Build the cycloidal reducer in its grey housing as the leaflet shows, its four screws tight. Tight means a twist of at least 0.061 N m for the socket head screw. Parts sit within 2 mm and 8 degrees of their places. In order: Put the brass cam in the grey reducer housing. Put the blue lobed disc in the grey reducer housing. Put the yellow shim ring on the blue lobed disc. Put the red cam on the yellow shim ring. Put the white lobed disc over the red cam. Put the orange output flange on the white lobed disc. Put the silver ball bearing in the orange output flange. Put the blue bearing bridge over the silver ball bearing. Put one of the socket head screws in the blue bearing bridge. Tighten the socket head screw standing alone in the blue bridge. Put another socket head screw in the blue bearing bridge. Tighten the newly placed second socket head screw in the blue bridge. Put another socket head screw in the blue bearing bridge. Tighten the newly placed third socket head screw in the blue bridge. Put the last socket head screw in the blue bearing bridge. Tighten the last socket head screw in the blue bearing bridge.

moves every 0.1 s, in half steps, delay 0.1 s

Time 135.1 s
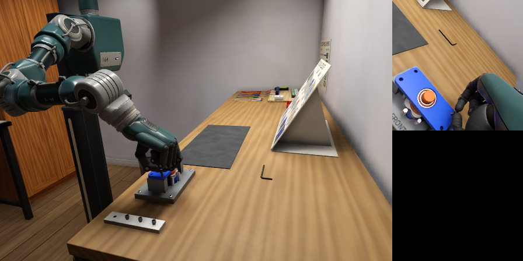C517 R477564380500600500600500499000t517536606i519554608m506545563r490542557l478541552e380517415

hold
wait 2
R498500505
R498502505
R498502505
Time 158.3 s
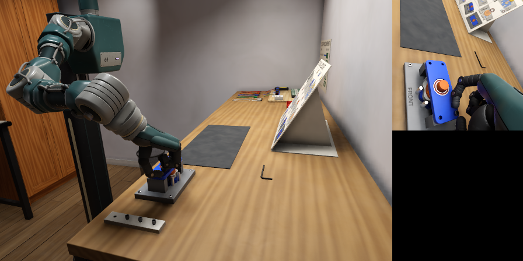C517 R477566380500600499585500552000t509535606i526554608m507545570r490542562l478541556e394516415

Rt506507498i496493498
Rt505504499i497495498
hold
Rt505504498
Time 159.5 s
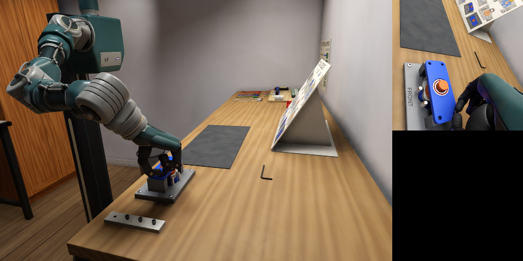C517 R477566380500600499585500552000t517536606i519554609m507545570r490542562l478541556e394516415

Rt500497500i500505500
Rt497498500i503503500
Rt493500500i506500500
Rt491501500i507497500
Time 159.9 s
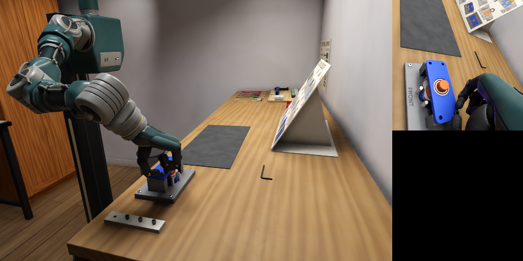C517 R477566380500600499585500552003t516533606i521558608m507545570r490542562l478541556e394516415

Rt493502500i504496500
Rt498503500i501495499
Rt503506499i497494498
Rt506508499i496493498
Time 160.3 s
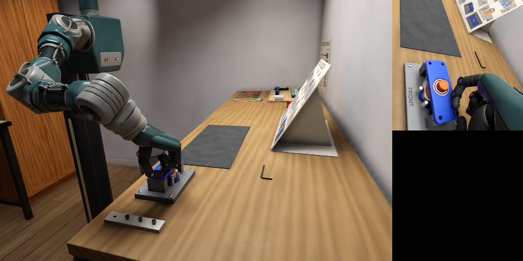C517 R477566380500600499585500552000t509536606i526553607m507545570r490542562l478541556e394516415

Rt506505499
Ri497495498
hold
Rt505504497
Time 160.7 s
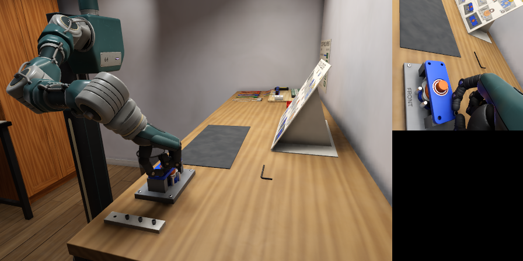C517 R477566380500600499585500552000t512537607i524552609m507545570r490542562l478541556e394516415

Rt505505497i497495496
Rt505505497
Rt505505497
Rt505506497i499495497
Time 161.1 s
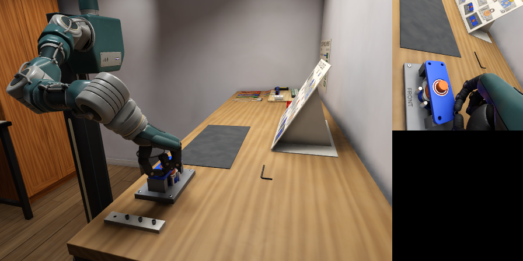C517 R477566380500600499585500552000t514536607i521553609m507545570r490542562l478541556e394516415

Rt505506497
Rt502499500i499501499
Rt501498500i499503499
Rt501497500i499505499
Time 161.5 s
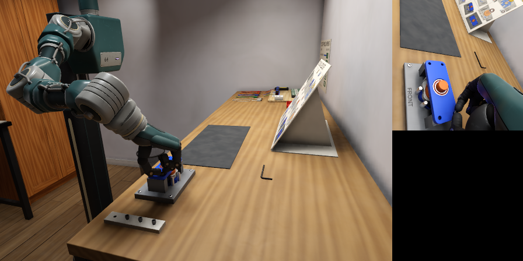C517 R477566380500600499585500552000t518536606i519554608m507545570r490542562l478541556e394516415

Rt498497500i501504500
Rt495499500i505501500
Rt492501500i508498500
Rt492502500i506496500
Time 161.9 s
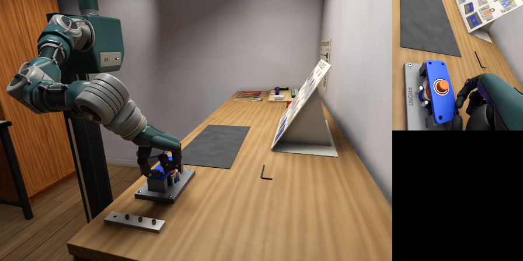C517 R477566380500600499585500552003t514533606i522558608m507545570r490542562l478541556e394516415

Rt496503500i502496500
Rt501505499i498494499
Rt505507499i496493498
Rt505507498i496493497
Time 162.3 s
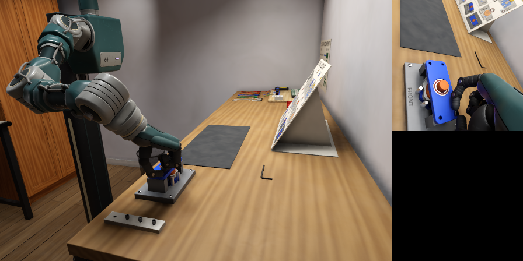C517 R477566380500600499585500552000t510538606i525552607m507545570r490542562l478541556e394516415

Rt505504499i497495498
hold
Rt506504498
Rt506504497i497495496
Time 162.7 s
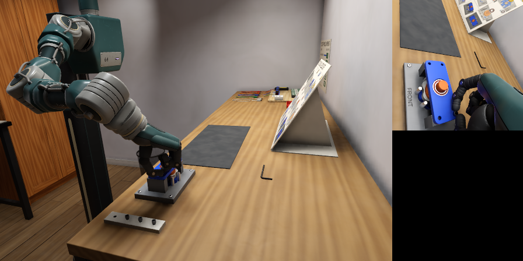C517 R477566380500600499585500552000t511538607i524552609m507545570r490542562l478541556e394516415

Rt507504497
Ri497495496
Rt505505497
Rt505506497i499495497
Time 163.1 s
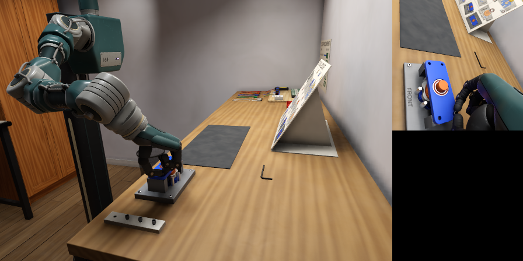C517 R477566380500600499585500552000t515536607i520553609m507545570r490542562l478541556e394516415

hold
Rt502498500i500502499
Rt501497500i499505499
Rt499497500i500505499
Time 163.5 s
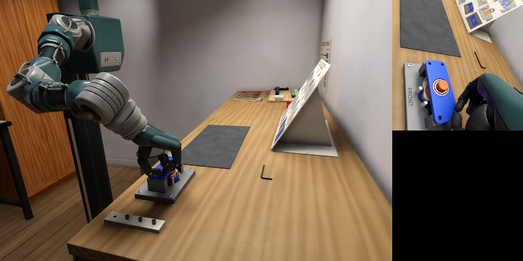C517 R477566380500600499585500552000t518536606i519554608m507545570r490542562l478541556e394516415

Rt496498500i503502500
Rt493500500i507499500
R499498503t492501500i508497500
Rt494502500i504496500
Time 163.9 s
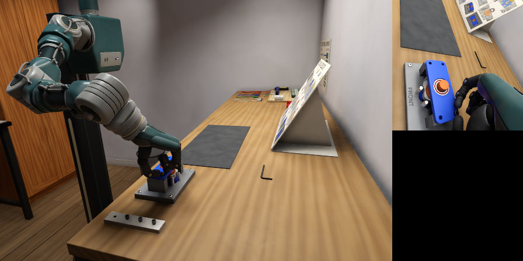C517 R477566380500600499585500552002t513534606i524557608m507545570r490542562l478541556e394516415

Rt499504500i500495500
Rt503506499i496493498
Rt505508498i495493497
Rt505504499i497495498
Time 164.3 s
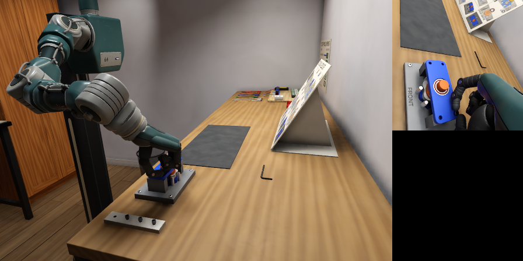C517 R477566380500600499585500552000t510538606i525552608m507545570r490542562l478541556e394516415

hold
Rt505504498i498495497
Rt506504497
Ri497495496
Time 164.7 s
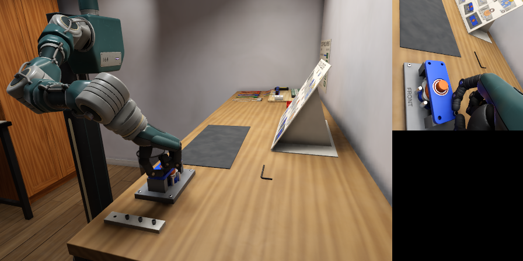C517 R477566380500600499585500552000t512537607i524552609m507545570r490542562l478541556e394516415

Rt506505497i497495496
hold
Rt505506497i499495497
Ri500495497
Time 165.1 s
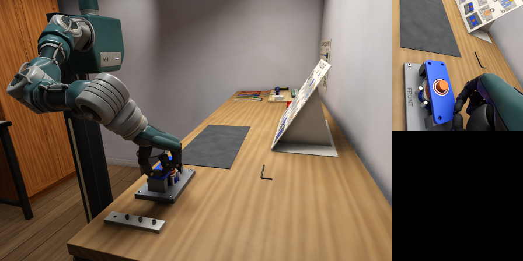C517 R477566380500600499585500552000t516536607i520553609m507545570r490542562l478541556e394516415

Rt502499499i499501499
Rt502498499i499504499
Rt500497500i499505500
Rt498498500i502503500
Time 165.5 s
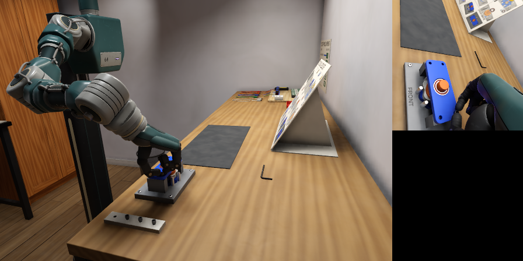C517 R477566380500600499585500552001t518535605i519556608m507545570r490542562l478541556e394516415

Rt494499500i506500500
Rt492501500i508497500
Rt492502500
Rt496503500i501496499
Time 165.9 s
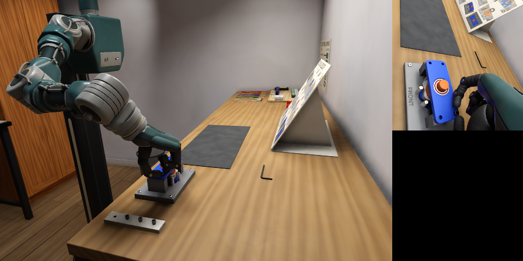C517 R477566380500600499585500552002t511534606i526556608m507545570r490542562l478541556e394516415

Rt502505499i498494498
Rt505507499i495492498
Rt506505499i496494498
hold
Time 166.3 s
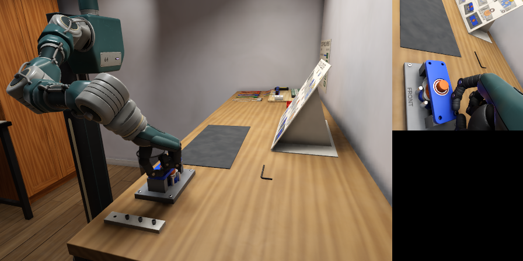C517 R477566380500600499585500552000t510538606i524552608m507545570r490542562l478541556e394516415

hold
Rt505504498i497495497
Rt506504498
Ri497495496
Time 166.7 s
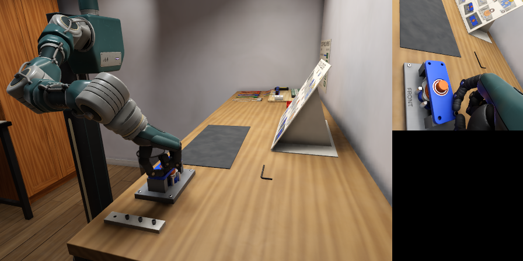C517 R477566380500600499585500552000t512537607i522553609m507545570r490542562l478541556e394516415

Rt506505497i498495496
Rt505505497
Rt505505497
Rt502499500i500500499
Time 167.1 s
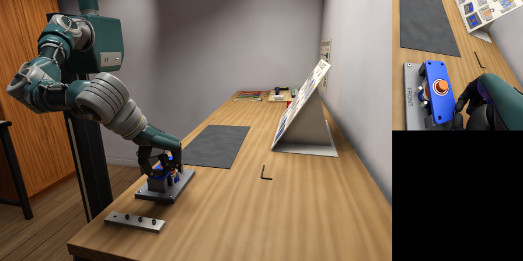C517 R477566380500600499585500552000t516536606i519554609m507545570r490542562l478541556e394516415

Rt502498500i500503499
Rt501497500i499505499
Rt499497500i501504500
Rt495499500i504501500
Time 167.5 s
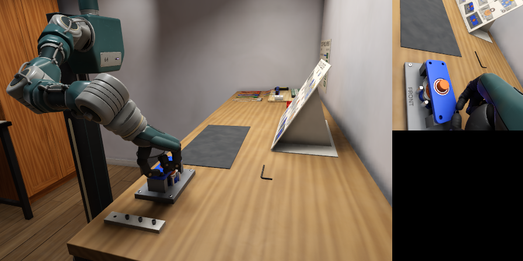C517 R477566380500600499585500552002t518534606i518557608m507545570r490542562l478541556e394516415

Rt492500500i507498500
Rt492502500i507497500
Rt495502500i503496500
Rt500504500i499495499
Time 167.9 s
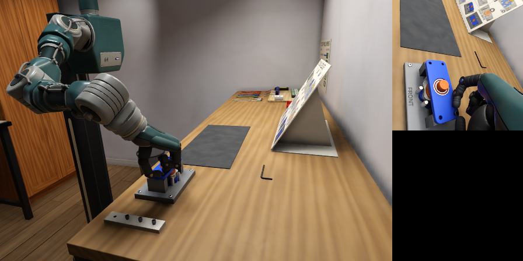C517 R477566380500600499585500552001t509534606i526556608m507545570r490542562l478541556e394516415

Rt504507499i496493498
Rt506507498i496493497
Rt505504499i497495498
hold
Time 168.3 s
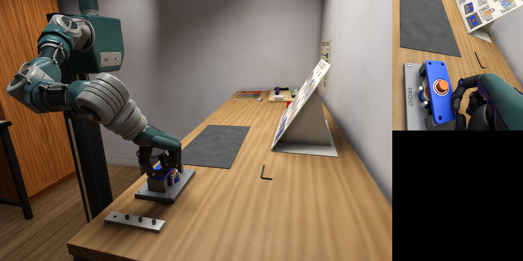C517 R477566380500600499585500552000t511538606i524552608m507545570r490542562l478541556e394516415

Rt505504498
Rt506504498i497495497
Rt506504497
Rt506505497
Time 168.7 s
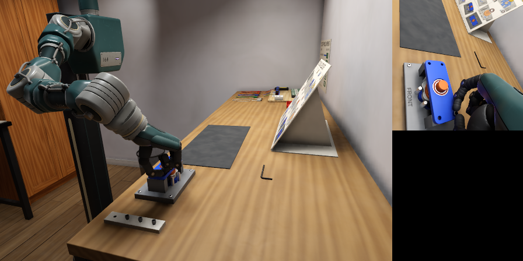C517 R477566380500600499585500552000t513537607i522553609m507545570r490542562l478541556e394516415

Rt505505497i498495497
Rt505506497
hold
Rt501499500i500502499
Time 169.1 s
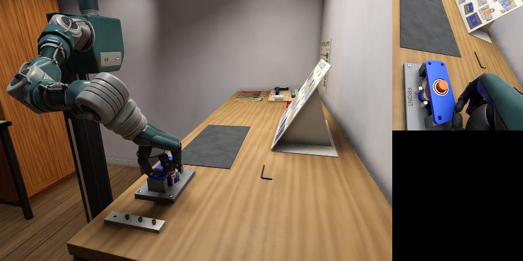C517 R477566380500600499585500552000t517536606i519553609m507545570r490542562l478541556e394516415

Rt501497500i499505499
Ri500505499
Rt498498500i503503500
Rt493500500i506499500
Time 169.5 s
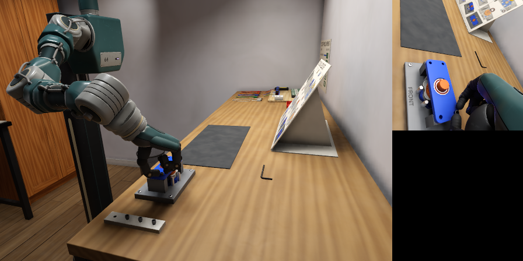C517 R477566380500600499585500552003t518534606i519558608m507545570r490542562l478541556e394516415

Rt491501500i508497500
Rt493502500i505496500
Rt498503500i501495500
Rt503506499i497494498
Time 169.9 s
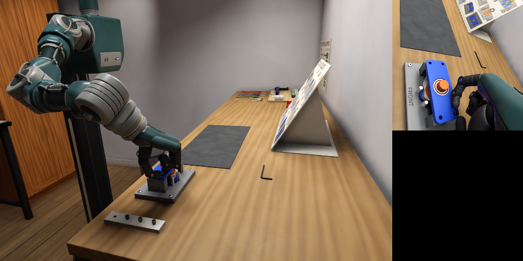C517 R477566380500600499585500552000t509535606i527555608m507545570r490542562l478541556e394516415

Rt505507498i495493497
Rt505505499
Rt505504499
hold
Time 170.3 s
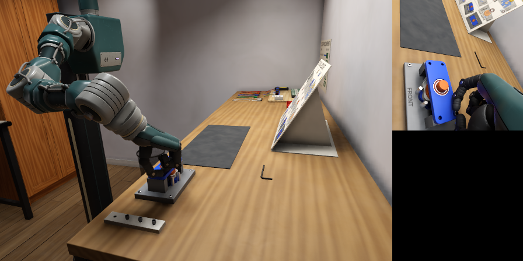C517 R477566380500600499585500552000t511538607i524552608m507545570r490542562l478541556e394516415

Rt506504497
Ri497495497
Rt506504497
Rt506505497
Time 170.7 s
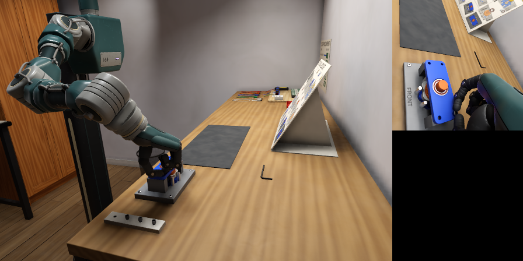C517 R477566380500600499585500552000t514536607i522553609m507545570r490542562l478541556e394516415

Ri499495497
hold
Rt503499499i499501499
Rt503498499i499504499
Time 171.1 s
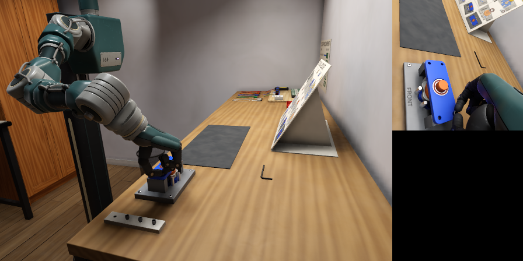C517 R477566380500600499585500552000t516536606i519553609m507545570r490542562l478541556e394516415

Rt502497500i499505500
Rt498497500i501504500
Rt495499500i505501500
Rt492501500i508498500
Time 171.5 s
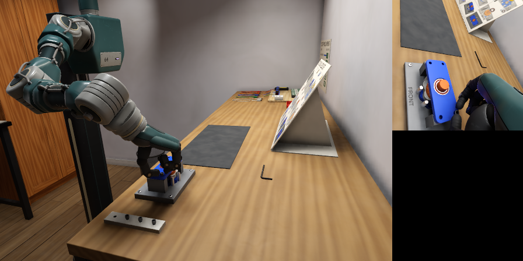C517 R477566380500600499585500552003t517533606i519558608m507545570r490542562l478541556e394516415

Rt492502500i506496500
Rt495503500i502496499
Rt501505500i499494499
Rt505507499i496493498
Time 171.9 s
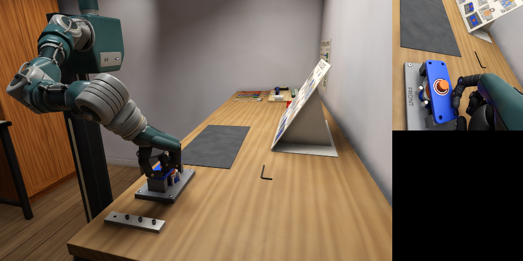C517 R477566380500600499585500552000t508536606i526554608m507545570r490542562l478541556e394516415

Rt506507498i496493498
Rt505504499i497495498
hold
Ri497496497
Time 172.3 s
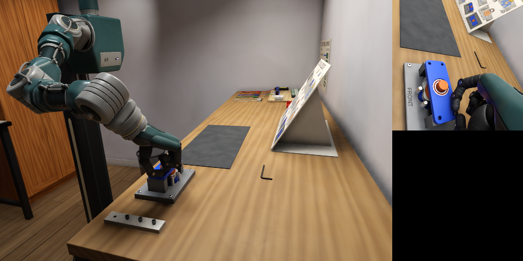C517 R477566380500600499585500552000t511538607i525551609m507545570r490542562l478541556e394516415

Rt505504497
Rt506504497i497496496
Rt506504497i497495496
hold
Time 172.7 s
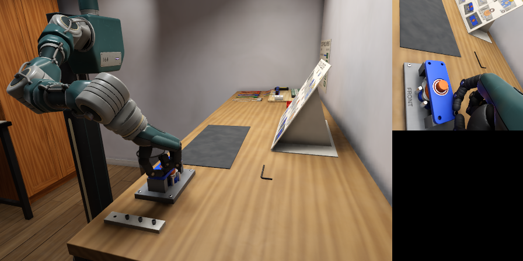C517 R477566380500600499585500552000t513537607i523553609m507545570r490542562l478541556e394516415

Rt504505497i498495497
hold
Rt500499499i500502499
Rt500497499i502505499
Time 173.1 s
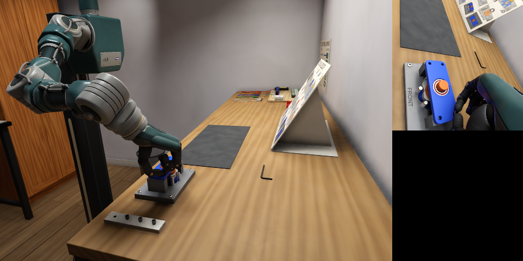C517 R477566380500600499585500552000t515536606i520554609m507545570r490542562l478541556e394516415

Rt499497500
Rt497498500i503502500
Rt495500500i505498500
Rt494501500i505497500
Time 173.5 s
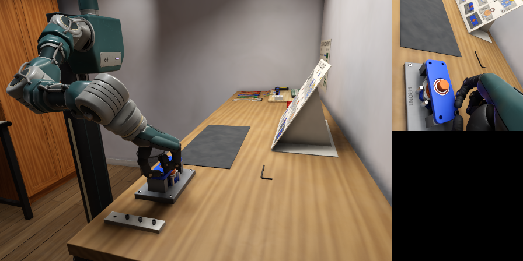C517 R477566380500600499585500552003t513534606i523558608m507545570r490542562l478541556e394516415

Rt496502500i503497500
Rt500504500i499496499
Rt504506499i496494498
Rt505507499i495492498
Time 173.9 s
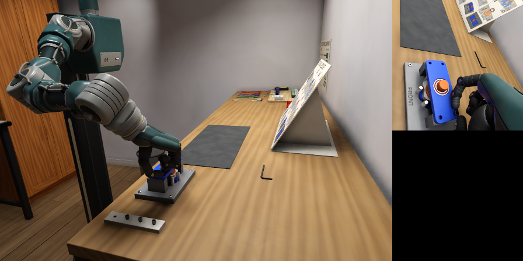C517 R477566380500600499585500552000t510537606i526553607m507545570r490542562l478541556e394516415

Rt505504499i497495498
Ri498495498
hold
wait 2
Ri497496497
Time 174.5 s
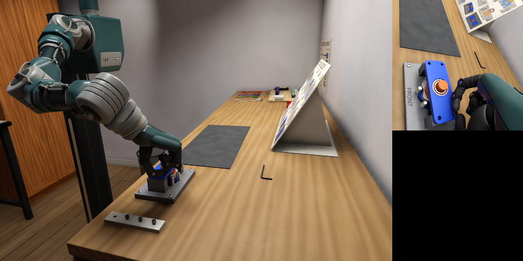C517 R477566380500600499585500552000t511538606i525551608m507545570r490542562l478541556e394516415

hold
hold
hold
Rt503505497
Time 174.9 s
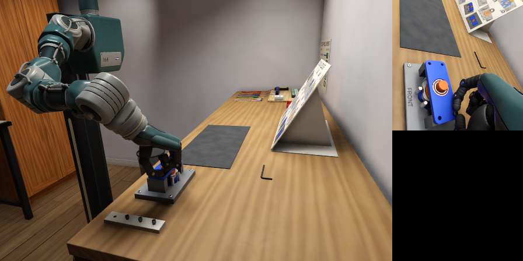C517 R477566380500600499585500552000t511537607i523552608m507545570r490542562l478541556e394516415

Rt501501499i501499499
Rt498498499i503502499
Rt498497500i503503500
Rt500497500i500504500
